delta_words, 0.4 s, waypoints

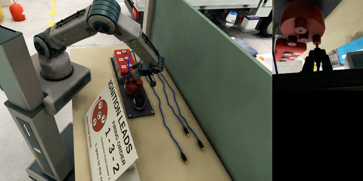R 11 694 858, -55 71 44, -63 0 -78, 16. Base. Camera 839, 5 68 73, 100 -7 0

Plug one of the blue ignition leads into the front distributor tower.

R left 1 down 5 close 15 B500500500
